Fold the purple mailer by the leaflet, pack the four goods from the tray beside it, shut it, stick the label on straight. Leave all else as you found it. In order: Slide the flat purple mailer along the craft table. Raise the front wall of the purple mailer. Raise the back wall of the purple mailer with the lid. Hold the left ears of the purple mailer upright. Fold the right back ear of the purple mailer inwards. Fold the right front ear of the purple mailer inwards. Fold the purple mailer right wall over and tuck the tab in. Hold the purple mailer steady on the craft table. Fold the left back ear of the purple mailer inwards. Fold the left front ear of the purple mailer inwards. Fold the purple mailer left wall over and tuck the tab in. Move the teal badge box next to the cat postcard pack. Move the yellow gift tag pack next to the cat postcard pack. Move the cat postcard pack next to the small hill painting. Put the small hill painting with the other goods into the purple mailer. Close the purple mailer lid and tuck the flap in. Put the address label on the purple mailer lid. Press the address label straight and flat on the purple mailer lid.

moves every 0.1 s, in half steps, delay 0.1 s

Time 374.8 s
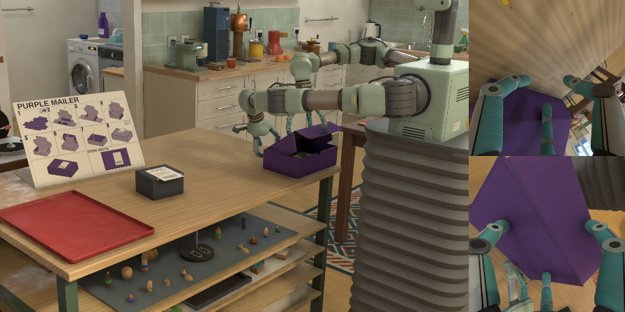C517 R576633766516598485477489403132t500426646i564537646m436536646e634563793 L538658782526587541447478582061t500538647i533481646m467481647e546592693

hold
Rm500501501 Lm500498500
Rt500500501 Lm500497500
Rt500503500i497499500m503499500
R505504497509500509500t500511500i490494500m510494500 L505498497m500496500
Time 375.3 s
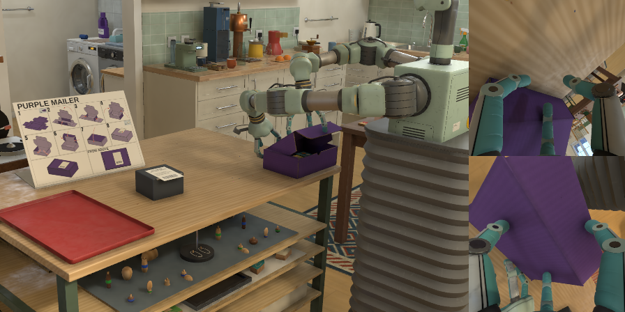C517 R576633765516598485477489403133t500426647i564537646m435537647e634563793 L539658782527587541446478582060t500538647i533481646m467483647e546592692

R508510498519500522500i489494500
R508512498526500528500t500509500i489494500m510494500 Lm500495500
R506510499527500529500t500506500i489493500m511494500
R502508499523500527500t500505500i500499500m511494500
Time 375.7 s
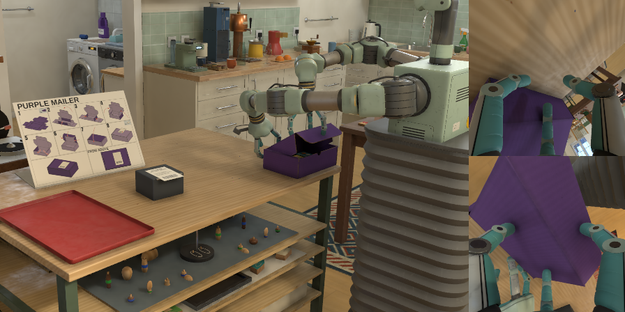C517 R576635766507599493477495403113t500436647i556533646m444532647e636562796 L539658782527587541446478582060t500538647i533481646m467483647e546592692

R500506500520500524500t500505500i502500501m511494500 Lm499495500
R498506501519500522500t500506500m510495500 Lm499494500
R500506500518500520500t500507500m505498500
R501506502517500518500t500507500i499499500m503498500
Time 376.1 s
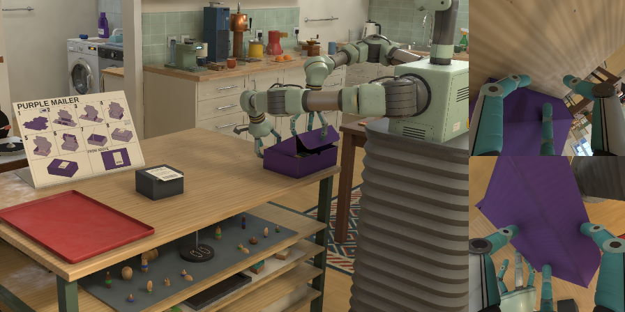C517 R576636766493600506477504403101t500443647i558534646m456525646e639561797 L539658782526587541446478581060t500538647i533481646m467482646e546592692

R501504502517500517500t500507500 Lm499494500
R499502503517500517500t500497500i494496501m504497500
R499502503517500517500t500498500i489493502m508496499
R499502503514500516500t500502500i486491502m510494499 Lm498493501
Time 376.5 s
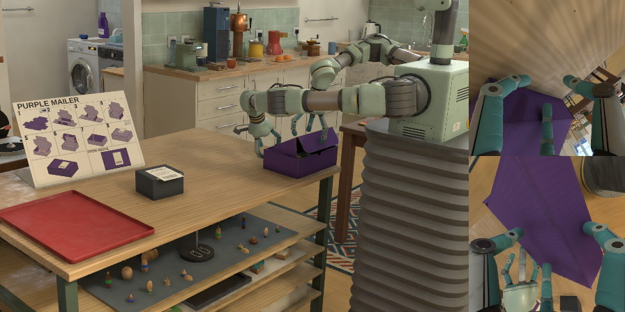C517 R575637767482597516476512404095t500448647i560535645m461522646e639559797 L539658783526587541446478581060t500538647i533481646m468482646e546592692

R497502504514500516500
Ri489493501
Rm502499500
Lm498493500
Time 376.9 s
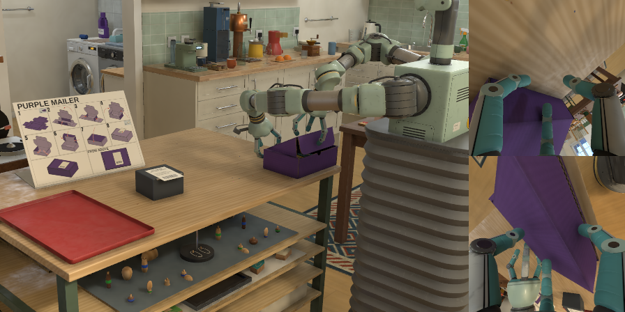C517 R575638767476595522475516404082t500452647i554532646m469518646e639559797 L539658782526587541446478581060t500538647i533481646m467482647e546592693

hold
hold
Lm498492500
hold
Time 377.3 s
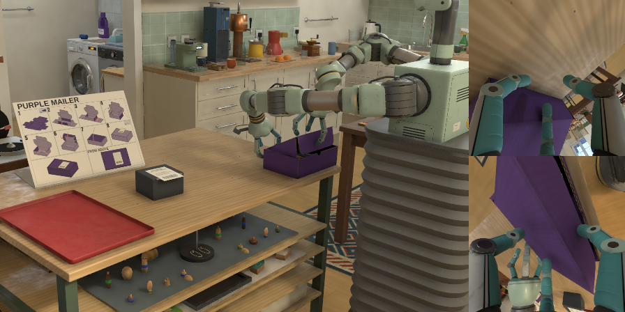C517 R575638767475594523475516405080t500452647i552531646m470517646e639559797 L539658783526587541446478581060t500538647i533481646m467481647e546592693

R495500504499500498500
R493500508496500497500
R489500510496500495500
R491504509496500495500 Lm498492501
